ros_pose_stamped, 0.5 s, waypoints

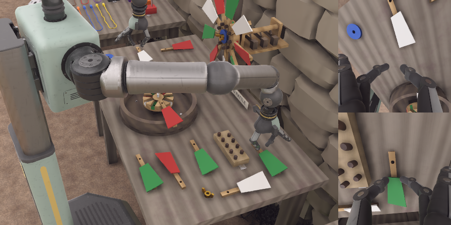R 646 -395 48, 4 -2 -100, 99 -15 4, 24, tips 0 -22 145, 23 100 131, 0 20 146, -23 100 131. L 522 402 141, -6 5 -100, 78 -63 -8, 24, tips 0 22 145, 23 -101 131, 0 -20 146, -23 -102 129. Base. Camera -196 -1090 1049, 40 66 -63, 86 -51 1
right_pose: {position: {x: 0.6462, y: -0.3946, z: 0.0480}, orientation: {x: 0.757, y: 0.653, z: 0.010, w: 0.020}}
right_gripper: {position: 0.0237}
right_thumb: {thumb_x: 0.0000, thumb_y: -0.0218, thumb_z: 0.1451}
right_index: {index_x: 0.0230, index_y: 0.1002, index_z: 0.1314}
right_middle: {middle_x: 0.0000, middle_y: 0.0195, middle_z: 0.1463}
right_ring: {ring_x: -0.0230, ring_y: 0.1002, ring_z: 0.1314}
left_pose: {position: {x: 0.5217, y: 0.4017, z: 0.1410}, orientation: {x: -0.901, y: -0.431, z: 0.018, w: 0.036}}
left_gripper: {position: 0.0238}
left_thumb: {thumb_x: 0.0000, thumb_y: 0.0215, thumb_z: 0.1448}
left_index: {index_x: 0.0230, index_y: -0.1011, index_z: 0.1306}
left_middle: {middle_x: 0.0000, middle_y: -0.0199, middle_z: 0.1463}
left_ring: {ring_x: -0.0230, ring_y: -0.1024, ring_z: 0.1291}
base: {forward: 0.0000, left: 0.0000, turn_left: 0.000}

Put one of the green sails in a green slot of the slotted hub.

right_pose: {position: {x: 0.6468, y: -0.3924, z: 0.0333}, orientation: {x: 0.757, y: 0.653, z: 0.010, w: 0.020}}
right_gripper: {position: 0.0230}
right_thumb: {thumb_x: 0.0000, thumb_y: -0.0208, thumb_z: 0.1452}
right_index: {index_x: 0.0230, index_y: 0.1035, index_z: 0.1282}
right_middle: {middle_x: 0.0000, middle_y: 0.0198, middle_z: 0.1464}
right_ring: {ring_x: -0.0230, ring_y: 0.1035, ring_z: 0.1282}
left_pose: {position: {x: 0.5218, y: 0.4011, z: 0.1410}, orientation: {x: -0.902, y: -0.431, z: 0.018, w: 0.036}}
left_gripper: {position: 0.0236}
left_thumb: {thumb_x: 0.0000, thumb_y: 0.0214, thumb_z: 0.1449}
left_index: {index_x: 0.0230, index_y: -0.1036, index_z: 0.1282}
left_middle: {middle_x: 0.0000, middle_y: -0.0198, middle_z: 0.1463}
base: {forward: 0.0001, left: 0.0000, turn_left: 0.000}
